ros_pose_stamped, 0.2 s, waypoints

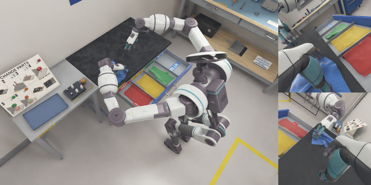R 825 -25 930, 0 1 -100, -1 100 1, 57, tips 21 19 153, 30 96 154, 6 97 154. L 734 233 843, 0 0 -100, 9 100 0, 119, tips 21 14 152, 30 -130 153, 6 -131 154. Base. Camera -5 928 2158, 31 -44 -84, -75 -66 7
right_pose: {position: {x: 0.8247, y: -0.0246, z: 0.9296}, orientation: {x: -0.004, y: 1.000, z: 0.005, w: 0.001}}
right_gripper: {position: 0.0569}
right_thumb: {thumb_x: 0.0214, thumb_y: 0.0192, thumb_z: 0.1532}
right_index: {index_x: 0.0300, index_y: 0.0965, index_z: 0.1545}
right_middle: {middle_x: 0.0060, middle_y: 0.0966, middle_z: 0.1544}
left_pose: {position: {x: 0.7341, y: 0.2331, z: 0.8434}, orientation: {x: -0.045, y: -0.999, z: 0.001, w: 0.001}}
left_gripper: {position: 0.1190}
left_thumb: {thumb_x: 0.0211, thumb_y: 0.0136, thumb_z: 0.1519}
left_index: {index_x: 0.0299, index_y: -0.1300, index_z: 0.1534}
left_middle: {middle_x: 0.0060, middle_y: -0.1305, middle_z: 0.1541}
base: {forward: 0.0000, left: 0.0000, turn_left: 0.000}

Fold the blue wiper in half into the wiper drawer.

right_pose: {position: {x: 0.8245, y: -0.0246, z: 0.9298}, orientation: {x: -0.004, y: 1.000, z: 0.005, w: 0.001}}
right_gripper: {position: 0.0575}
right_thumb: {thumb_x: 0.0215, thumb_y: 0.0188, thumb_z: 0.1532}
right_index: {index_x: 0.0300, index_y: 0.0966, index_z: 0.1545}
right_middle: {middle_x: 0.0060, middle_y: 0.0973, middle_z: 0.1541}
left_pose: {position: {x: 0.7340, y: 0.2302, z: 0.8434}, orientation: {x: -0.045, y: -0.999, z: 0.001, w: 0.001}}
left_thumb: {thumb_x: 0.0212, thumb_y: 0.0137, thumb_z: 0.1519}
left_index: {index_x: 0.0300, index_y: -0.1301, index_z: 0.1529}
left_middle: {middle_x: 0.0060, middle_y: -0.1305, middle_z: 0.1542}
